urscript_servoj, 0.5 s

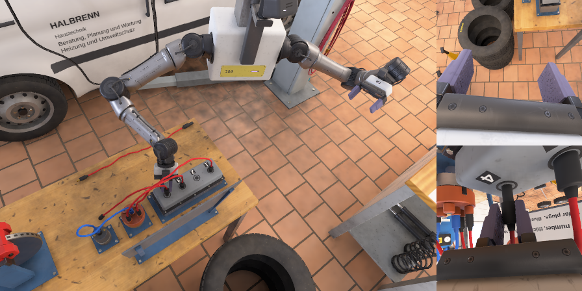R joints 53 65 -69 110 40 -58 56, 557 -370 159, 62 -3 -79, 4 100 0, 20. L joints 18 65 29 117 114 -91 140, 387 412 476, 45 -71 -55, -89 -36 -27, 94. Torso joints 359. Camera 1040 -337 1263, -52 16 -84, 12 99 11
servoj([0.9223, 1.1353, -1.1981, 1.9112, 0.7051, -1.0151, 0.9735]) # right
rq_move(201) # right
servoj([0.3056, 1.1316, 0.4997, 2.0382, 1.9953, -1.5878, 2.4433]) # left
rq_move(0) # left
set_torso([0.359])

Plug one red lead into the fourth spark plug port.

servoj([0.8745, 1.1098, -1.2133, 1.8711, 0.6461, -0.9748, 0.9937]) # right
rq_move(255) # right
servoj([0.3049, 1.1316, 0.5015, 2.0382, 1.9959, -1.5892, 2.4436]) # left
